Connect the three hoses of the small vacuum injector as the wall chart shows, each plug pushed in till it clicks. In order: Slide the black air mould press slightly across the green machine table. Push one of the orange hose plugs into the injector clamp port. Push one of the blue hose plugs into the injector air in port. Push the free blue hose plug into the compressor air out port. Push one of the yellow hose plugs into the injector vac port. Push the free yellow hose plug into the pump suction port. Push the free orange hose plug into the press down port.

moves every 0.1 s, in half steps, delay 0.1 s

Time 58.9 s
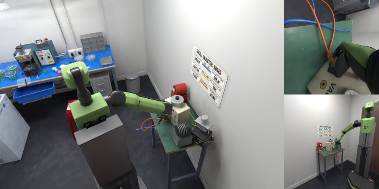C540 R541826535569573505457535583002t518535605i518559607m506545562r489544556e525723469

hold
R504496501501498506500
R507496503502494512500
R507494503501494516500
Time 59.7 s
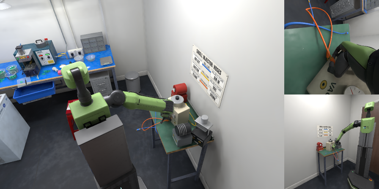C540 R541825536558581509448527581001t519536605i519559607m506545562r489544556e527719470

R507496503500500498500
hold
hold
R507496503500500498500
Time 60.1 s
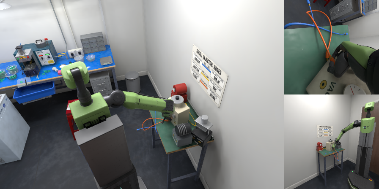C540 R541825536556582510447526580001t519536605i519559607m506545562r489544556e527718471

hold
hold
hold
hold
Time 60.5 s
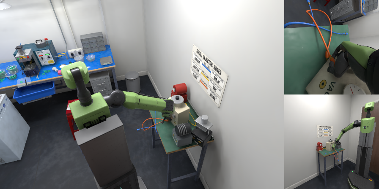C540 R542825536557582510447527580001t519536605i519559607m506545562r489544556e527718471

hold
hold
hold
hold
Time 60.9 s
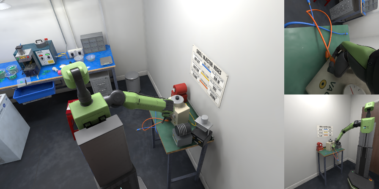C540 R542825536557582510447527580001t519536605i519559607m506545562r489544556e527718471

R502498502t501517491i503483490
Rt500506497i501494497
Rt500499500i500501500
Rt500498500i501502500
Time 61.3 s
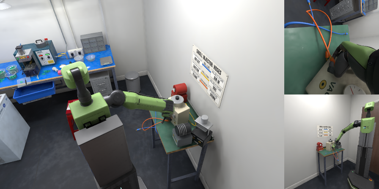C540 R542825536557582511447527580002t519536606i518559607m506545562r489544556e527719471

Rt500496501i500502499
Rt500496501i500503500
Rt499494501i499505500m500499505r500498505
R502498500t499496500i499505500m500498507r501497507
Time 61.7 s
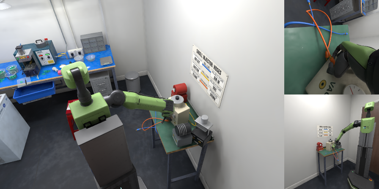C540 R542825536557582511447527580008t519532606i519563607m506545562r489544555e527718471

Ri499502500m500498507
Rm500500506r501499511
R502498500m500500505r500501509
R495498497498508502500r500501509
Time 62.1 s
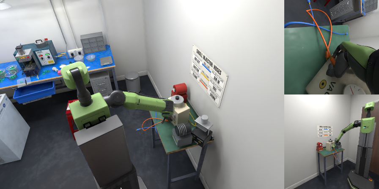C540 R542825536557582511447526580012t518528606i518567608m506543571r490539562e527719471

R486498491499514504500r500502506
R479498486497516505500r500501504
R478498484499514504500r500500498
Rr500500495
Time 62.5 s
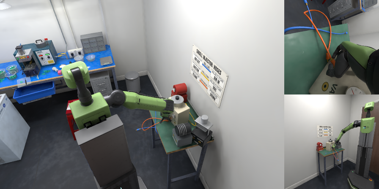C540 R539825535556583506452526584012t518528606i518566608m506543574r490540571e527718471

R495498495
hold
R500500500500500500500
hold
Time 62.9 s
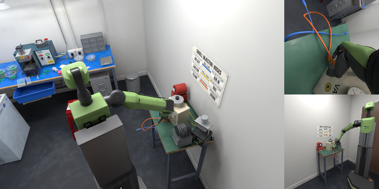C540 R537825533555583504455526585012t518528606i518566608m506543574r490540567e527717470

hold
hold
hold
hold
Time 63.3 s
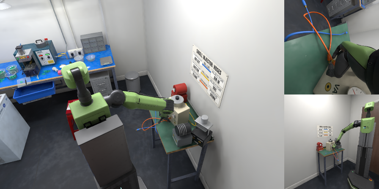C540 R537825533555583504455526585012t518528606i518566608m506543574r490540566e528717470

hold
R498502502
R497504505502500502500t500504500i500496500
Rt500505500i500495500
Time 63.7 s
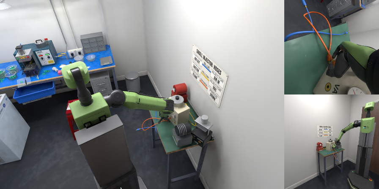C540 R537825533555583504455526585012t518528606i518566608m506543574r490540566e527718470

Ri500495500
Ri501495500
Rt500501500i501495500
Rt500502500i501495500
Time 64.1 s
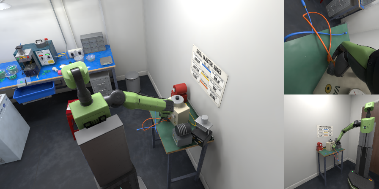C540 R537826534554584505455525586005t518532606i518561608m506543574r490540566e527719470

Rt499503500i500495500
Rt500503500i499500500
Rt500503500i500501500
Rt500499499i500499499
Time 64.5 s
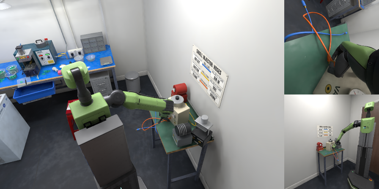C540 R537826534554584505455525586000t517535607i518557608m506543574r490540566e527719470

Rt501507496i502490495m500500499r500500498
Rt502515490i504482489m500500497r500500497
Rt503522486i505478484m500500497
Rm500500497r500500497
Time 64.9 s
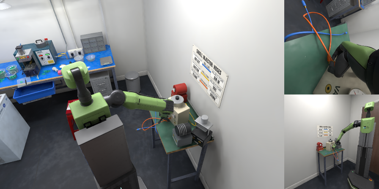C540 R537826534554584504455525586000t518537605i519555607m506543573r490540565e527719470

R500498500m500500497r500500497
R502498502i505479485m500500497
R506496501t503521486m500500497r500500497
R511494502m500500497
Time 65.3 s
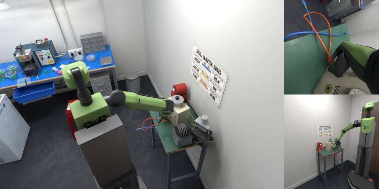C540 R537826534554584505455525586000t518537605i519554607m507543569r490540561e527719470

R515492503m500500497r500501497
R515494503500500498500
Rm500501498r499501498
hold
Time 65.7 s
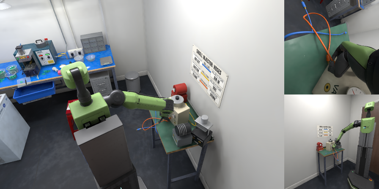C540 R538825534554584504455525586000t518538605i519554607m507543565r490541558e527717471

hold
R511498502m500501499r500501499
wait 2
R513498503
R517498503
R519498504
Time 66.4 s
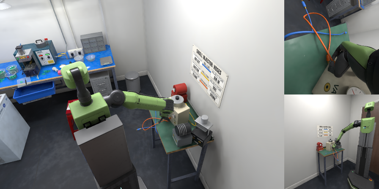C540 R538825534554584504454525585000t518538605i519554607m507545563r490543556e527717471

R521498504
R519496504
hold
R513498505
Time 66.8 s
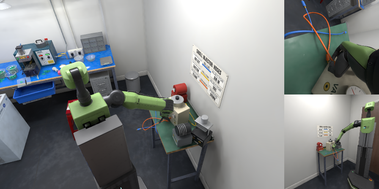C540 R539825534554584505454525585000t518538605i519554607m507545563r490543556e527717471

R511498504502500500500
R511500504
R513500501
hold
